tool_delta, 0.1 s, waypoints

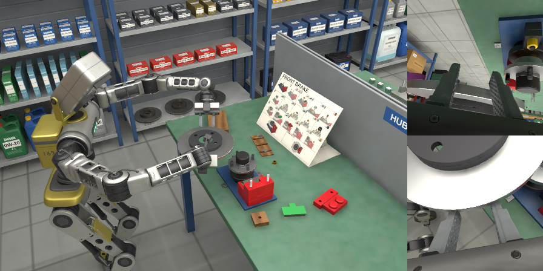R -44 971 1168, 3 72 69, 100 1 -5, 40. L -31 971 1409, -4 73 -69, 100 1 -4, 41. Base. Camera 1149, -3 58 81, 100 5 0

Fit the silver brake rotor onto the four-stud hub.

R513498495499502500499 L487498495500497503499 B494500487
